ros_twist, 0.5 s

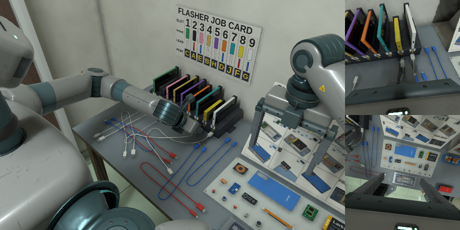R 490 -326 287, 0 0 -100, 0 -100 0, 128. L 662 26 41, 66 -5 -75, -7 -100 0, 15. Base. Camera 12 -391 756, 59 50 -64, 64 -77 -1

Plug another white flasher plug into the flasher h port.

right_twist: {linear: {x: 0.000, y: 0.001, z: 0.000}, angular: {x: 0.00, y: 0.00, z: 0.00}}
right_gripper: {position: 0.128}
left_twist: {linear: {x: 0.007, y: 0.000, z: -0.014}, angular: {x: 0.00, y: 0.00, z: 0.00}}
left_gripper: {position: 0.000}
cmd_vel: {linear: {x: 0.000, y: 0.000}, angular: {z: 0.000}}
